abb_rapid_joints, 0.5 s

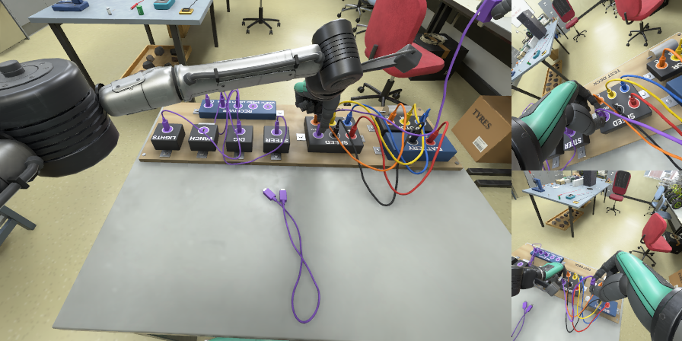R joints 100 77 -53 101 101 -81 37, 508 -303 313, 0 46 -89, 100 0 -1, 2, tips 13 35 125, 15 59 126, 7 45 65, -10 42 58, -22 41 53. L joints 96 4 -86 81 49 -78 83, 567 -144 78, 2 -14 -99, -100 -1 -2, 9, tips 15 -29 124, 15 -64 125, 6 -44 73, -10 -40 66, -21 -39 60. Torso joints 197. Base. Head 0 40. Camera 163 0 399, 64 0 -77, 0 -100 0
T_ROB_R: MoveAbsJ [99.7,76.5,-53.3,101.1,100.9,-80.8,37.3], vmax, fine, tool0;
T_ROB_R: g_MoveTo 1.8;
T_ROB_R: Set_thumb [13.4,35.1,124.8];
T_ROB_R: Set_index [15.5,59.1,126.5];
T_ROB_R: Set_middle [6.7,44.7,65.3];
T_ROB_R: Set_ring [-9.8,41.9,58.1];
T_ROB_R: Set_little [-21.7,41.3,52.8];
T_ROB_L: MoveAbsJ [96.2,3.6,-85.7,80.8,48.8,-78.2,82.8], vmax, fine, tool0;
T_ROB_L: g_MoveTo 9.4;
T_ROB_L: Set_thumb [15.3,-29.5,124.4];
T_ROB_L: Set_index [15.4,-63.7,125.5];
T_ROB_L: Set_middle [6.2,-44.0,73.3];
T_ROB_L: Set_ring [-10.0,-40.3,66.0];
T_ROB_L: Set_little [-21.4,-39.1,59.7];
Set_torso [197.4];
Set_base [0.0,0.0,0.0];
Set_head [0.0,39.9];

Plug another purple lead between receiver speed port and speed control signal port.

T_ROB_R: MoveAbsJ [99.6,76.6,-53.4,101.1,100.9,-80.7,37.2], vmax, fine, tool0;
T_ROB_R: g_MoveTo 0.0;
T_ROB_R: Set_thumb [15.4,46.1,121.8];
T_ROB_R: Set_index [17.5,50.1,124.5];
T_ROB_R: Set_middle [6.6,44.8,64.6];
T_ROB_R: Set_ring [-9.9,41.9,58.0];
T_ROB_R: Set_little [-21.0,41.3,52.0];
T_ROB_L: MoveAbsJ [99.1,-3.1,-87.0,72.8,51.6,-84.1,76.4], vmax, fine, tool0;
T_ROB_L: g_MoveTo 9.2;
T_ROB_L: Set_thumb [15.5,-29.5,124.4];
T_ROB_L: Set_index [15.0,-64.0,125.5];
T_ROB_L: Set_middle [5.7,-44.1,74.0];
T_ROB_L: Set_little [-21.2,-39.1,59.7];
Set_base [-0.2,0.2,0.0];
Set_head [0.2,39.8];
